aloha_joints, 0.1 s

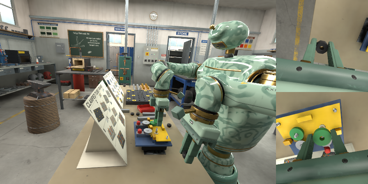R joints 103 -7 -94 77 -118 105 51, 440 107 982, 0 0 -100, 1 100 0, 39. L joints 108 76 -99 132 113 -100 85, 404 321 986, 20 1 -98, -2 -100 -1, 26. Torso joints 303. Base. Camera 590 623 1264, -9 -96 -27, -100 8 5
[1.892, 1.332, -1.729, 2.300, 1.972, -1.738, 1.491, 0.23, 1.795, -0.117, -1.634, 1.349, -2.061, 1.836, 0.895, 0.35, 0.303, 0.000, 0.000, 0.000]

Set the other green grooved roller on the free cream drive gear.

[1.892, 1.334, -1.728, 2.300, 1.972, -1.737, 1.490, 0.00, 1.774, -0.122, -1.642, 1.347, -2.074, 1.815, 0.908, 0.00, 0.303, 0.000, 0.000, 0.000]
